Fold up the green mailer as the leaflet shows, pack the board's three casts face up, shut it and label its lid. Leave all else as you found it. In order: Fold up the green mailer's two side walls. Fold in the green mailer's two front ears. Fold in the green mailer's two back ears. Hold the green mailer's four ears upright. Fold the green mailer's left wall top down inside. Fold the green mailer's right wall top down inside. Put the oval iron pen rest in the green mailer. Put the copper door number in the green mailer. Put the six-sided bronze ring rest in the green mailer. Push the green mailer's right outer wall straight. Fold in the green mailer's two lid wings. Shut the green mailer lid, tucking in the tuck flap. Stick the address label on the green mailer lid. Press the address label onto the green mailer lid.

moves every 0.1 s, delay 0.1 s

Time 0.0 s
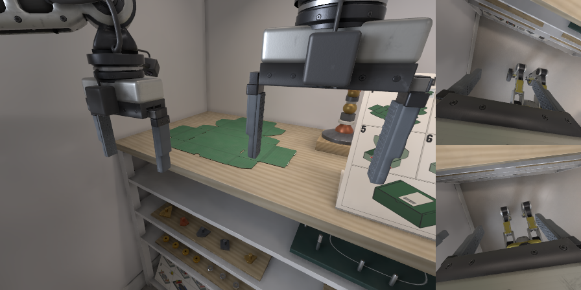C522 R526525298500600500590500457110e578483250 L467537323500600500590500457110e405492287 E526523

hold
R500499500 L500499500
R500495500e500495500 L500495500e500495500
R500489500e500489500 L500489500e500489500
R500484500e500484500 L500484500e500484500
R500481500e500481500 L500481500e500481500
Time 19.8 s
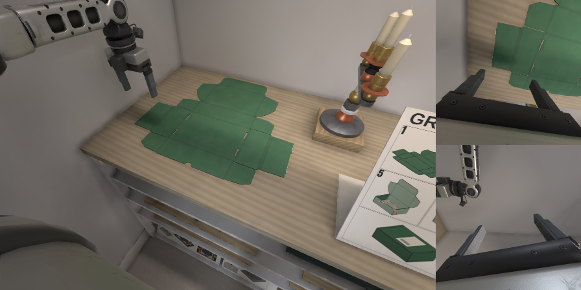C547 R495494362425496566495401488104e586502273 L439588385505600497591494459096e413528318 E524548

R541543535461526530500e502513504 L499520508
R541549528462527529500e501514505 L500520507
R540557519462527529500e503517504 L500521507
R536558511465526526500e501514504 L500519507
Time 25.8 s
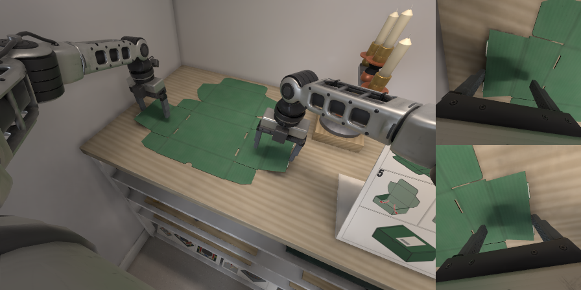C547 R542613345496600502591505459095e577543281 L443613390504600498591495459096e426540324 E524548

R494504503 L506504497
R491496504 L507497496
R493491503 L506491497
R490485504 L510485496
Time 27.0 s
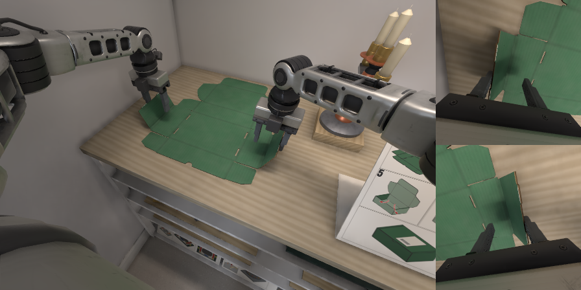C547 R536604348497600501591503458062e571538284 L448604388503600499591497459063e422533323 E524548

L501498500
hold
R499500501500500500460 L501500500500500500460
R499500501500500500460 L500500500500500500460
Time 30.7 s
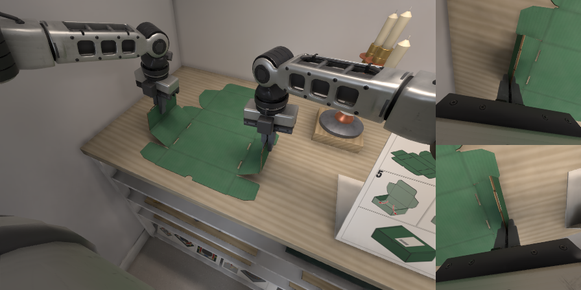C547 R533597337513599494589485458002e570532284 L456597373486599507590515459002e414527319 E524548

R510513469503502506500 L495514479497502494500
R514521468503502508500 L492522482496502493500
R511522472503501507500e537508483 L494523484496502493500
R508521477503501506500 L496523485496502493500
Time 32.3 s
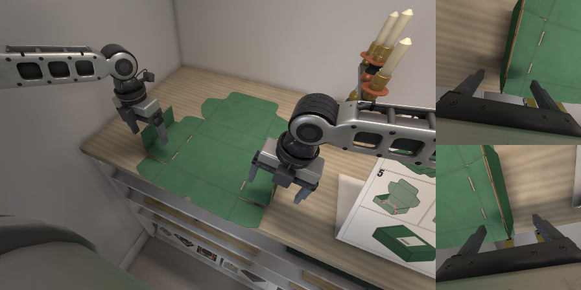C547 R532602308494600503589507456099e597535272 L451602348506600497589494455099e395530303 E524548

R477517482499500499497 L498518471500500501497
R481521494 L506521481
R485521502 L511521488
R491514504 L509514494
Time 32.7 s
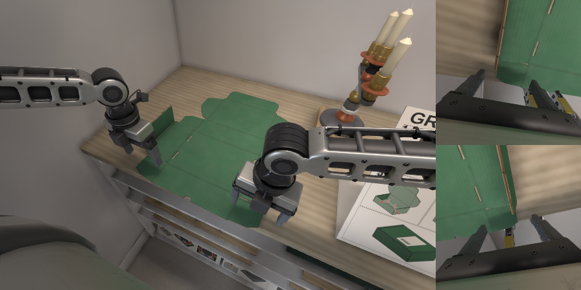C547 R522609299495600502589505455096e591538276 L449609336505600498589495456096e391531297 E524548

L503505498
hold
hold
hold
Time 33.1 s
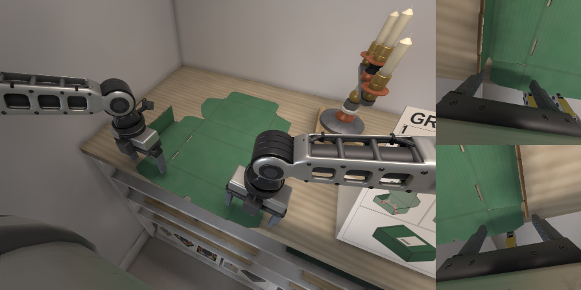C547 R520613300495600502589505455096e589541277 L452613334505600497589495456096e392532299 E524548

hold
R499504502 L501504501e503496505
R497509504 L502509502e505498506
R496511505500501500500 L503511503501501500500
R495510505 L503510502
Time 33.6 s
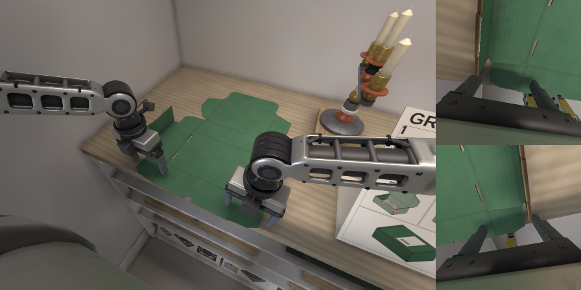C547 R519615301495600502589505455096e588542277 L452615335505600497589494456096e393531301 E524548

R492506505 L507505499
R490502505 L510502496
R490501505 L509501496
R494500504 L505500498
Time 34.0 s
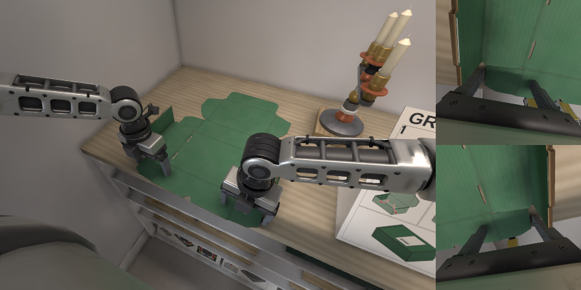C547 R517617303497600502589504455097e584543278 L454617335504600498589496455096e395532303 E524548

R494494503 L505494498
R494488503 L505488497
R493483504 L507484496
R491481505 L509482495
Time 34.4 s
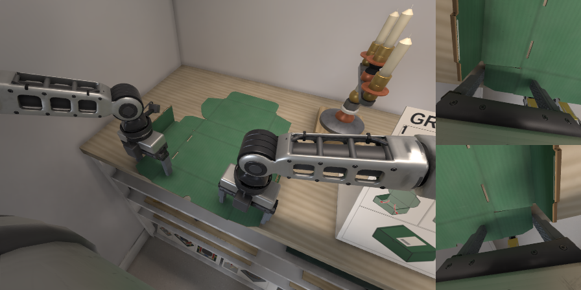C547 R516615303497600501589503455098e583543279 L455615334503600499589497455098e395532302 E524548

R489481506 L511483494
R489486505 L510487494
R495500502e501498500 L504501497
R503514498 L496516501
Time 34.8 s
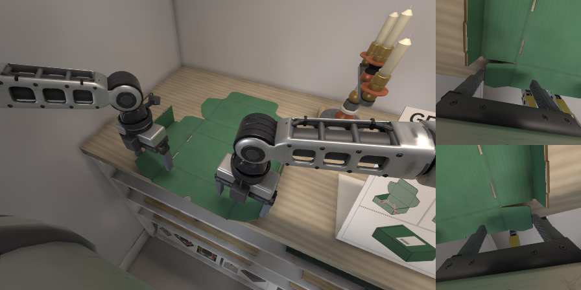C547 R514608304497600501589503455098e582539280 L457608333503600499589497455097e395530302 E524548

R508522496 L492523504
R508521496 L492521504
R501513499 L499513500
R494504503 L506505496
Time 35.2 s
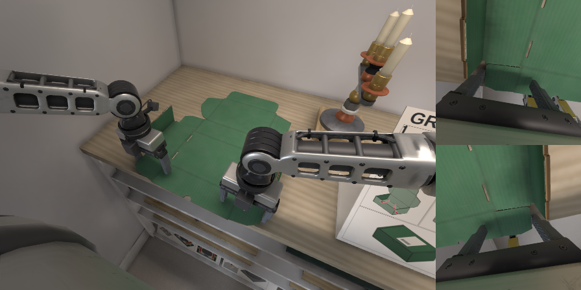C547 R517616303495600502589505455096e585543278 L454615335504600498589495455096e395532302 E524548

R492495504 L508495496
R492488504 L508488496
R489483506 L510483494
R487481507 L512483493
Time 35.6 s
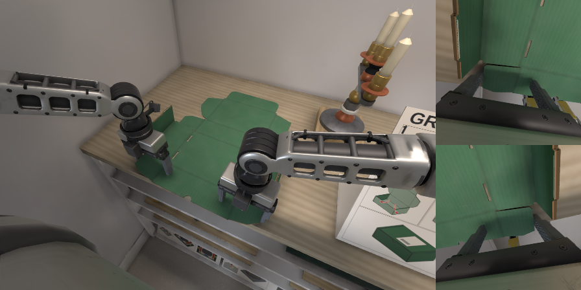C547 R515613304497600502589504455098e583541279 L456613334503600499589497455098e395531302 E524548

R485483508 L514484492
R486486507501500502493 L513487493498501498493
R494490503 L506490497
R502493500500500500472 L499494500500500500472
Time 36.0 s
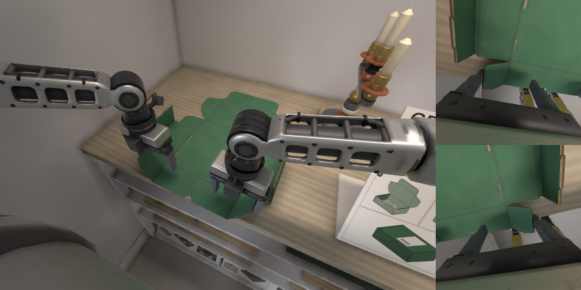C547 R510607306496600502589505455090e580539281 L460607332504600498589495455090e395531303 E524548

R504494499499500498500 L497494501501500503500
R501494500498500496500e493489504 L499493501502500504500
R500495500498500496500e492492504 L501495501502500503500
hold
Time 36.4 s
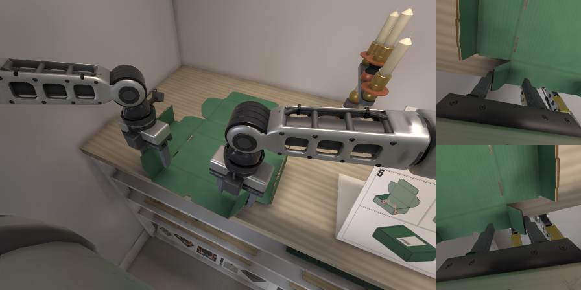C547 R511604306498600501589502455062e579536281 L460604332501600499589499455062e395530303 E524548

hold
R500500500500500500460 L500500500500500500460
R499501500500500500460 L500500500500500500460
R499501500500500500460 L500500500500500500460
